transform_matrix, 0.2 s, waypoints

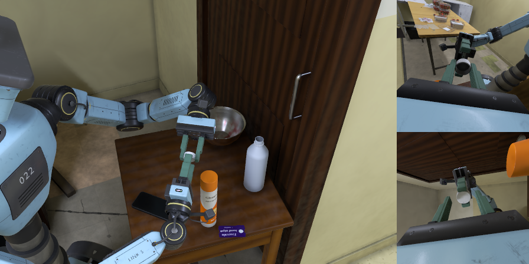R 404 284 976, -16 94 31, -5 30 -95, 56. L 397 306 981, 18 -93 -32, -98 -19 0, 32. Camera 727 -443 1818, -28 69 -67, 93 37 -1
right matrix: 0.986 -0.050 -0.160 0.404 0.168 0.302 0.938 0.284 0.002 -0.952 0.306 0.976; gripper: 0.056
left matrix: 0.058 -0.983 0.176 0.397 -0.314 -0.186 -0.931 0.306 0.948 -0.002 -0.319 0.981; gripper: 0.032

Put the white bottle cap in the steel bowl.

right matrix: 0.986 -0.050 -0.161 0.416 0.168 0.302 0.938 0.220 0.001 -0.952 0.306 0.964
left matrix: 0.178 -0.964 0.196 0.389 -0.358 -0.249 -0.900 0.355 0.917 0.090 -0.389 0.989; gripper: 0.000
